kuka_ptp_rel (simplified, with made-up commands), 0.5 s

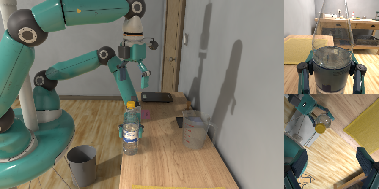R joints -19 28 64 -19 95 154, 508 -157 1144, 0 0 -100, 70 -71 0, 96. L joints -7 62 96 -93 -70 -156, 501 -132 937, -3 -100 0, -100 3 0, 59. Torso joints 516. Camera 521 -799 1356, 3 93 -36, 100 -2 2

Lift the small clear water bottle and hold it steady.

R: PTP_REL {A1 -0.64, A2 1.04, A3 1.50, A4 0.15, A5 -2.12, A6 3.43}
R: GRIP(58.0)
L: PTP_REL {A1 0.09, A2 0.27, A3 -2.44, A4 -0.87, A5 -0.18, A6 2.30}
L: GRIP(54.8)
